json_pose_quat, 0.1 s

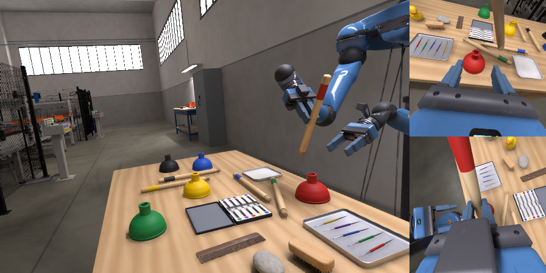R 590 94 267, 8 70 -71, 99 -11 0, 21. L 485 105 149, 88 -2 -47, -2 -100 0, 66. Base. Camera 1138 746 367, -27 -95 -16, -95 28 -9
{"right": {"position": [0.590, 0.094, 0.267], "rotation": [0.254, -0.688, -0.617, -0.286], "gripper": 0.021}, "left": {"position": [0.485, 0.105, 0.149], "rotation": [0.004, 0.857, -0.008, 0.515], "gripper": 0.066}, "base": [0.000, 0.000, 0.000]}

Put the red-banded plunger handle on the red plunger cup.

{"right": {"position": [0.593, 0.094, 0.265], "rotation": [0.255, -0.688, -0.617, -0.284], "gripper": 0.000}, "left": {"position": [0.487, 0.106, 0.148], "rotation": [0.004, 0.858, -0.008, 0.513]}, "base": [0.001, 0.000, 0.000]}
